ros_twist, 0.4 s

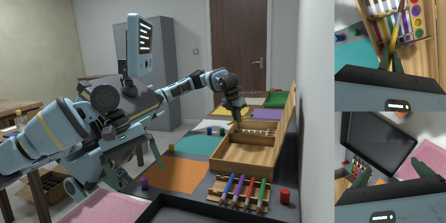R 435 -390 201, 33 0 -94, -72 -65 -25, 110. L 555 318 135, 13 23 -96, 86 -51 0, 12. Base. Camera 759 -816 495, -45 86 -25, 89 44 -9

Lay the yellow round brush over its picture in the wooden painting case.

right_twist: {linear: {x: 0.000, y: 0.000, z: 0.000}, angular: {x: 0.00, y: 0.00, z: 0.00}}
right_gripper: {position: 0.110}
left_twist: {linear: {x: 0.012, y: 0.113, z: -0.032}, angular: {x: 0.00, y: -0.02, z: 0.68}}
left_gripper: {position: 0.008}
cmd_vel: {linear: {x: 0.000, y: 0.000}, angular: {z: 0.000}}
